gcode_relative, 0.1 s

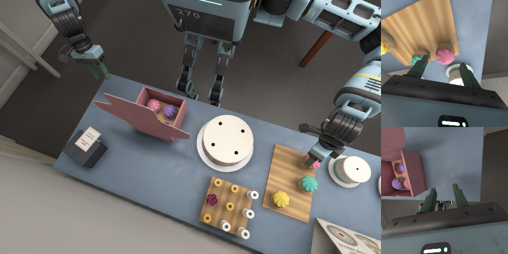R 428 -318 172, 25 24 -94, 12 -97 -22, 40. L 455 571 112, 13 23 -96, -86 51 1, 76. Base. Camera 732 191 819, -31 -13 -94, -33 94 -2

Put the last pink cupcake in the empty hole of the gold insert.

T2 G91 G1 X0.4 Y0.1 Z-2.0
